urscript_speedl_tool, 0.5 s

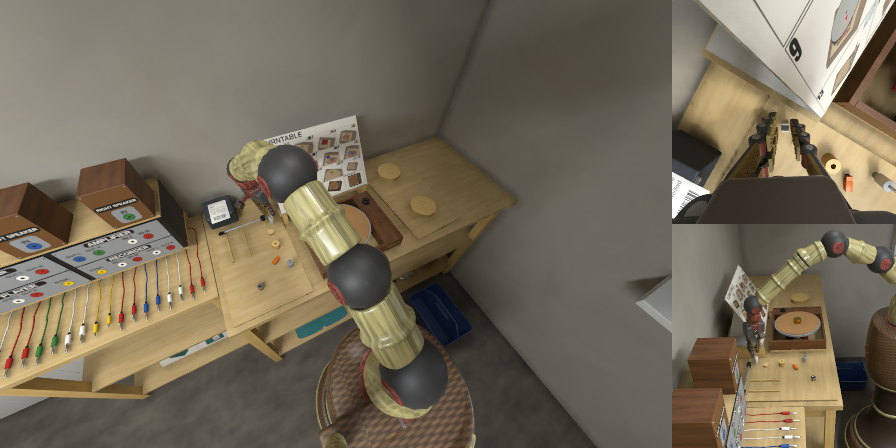R -281 810 665, 11 98 17, 86 -1 -51, 20. Base. Camera 899, 0 80 59, 100 0 0

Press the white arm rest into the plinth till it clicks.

speedl(in_tool([-0.006, 0.002, 0.015, -0.01, -0.01, 0.13]), a=5)
rq_move(216)
set_base([0.000, 0.000, 0.000])
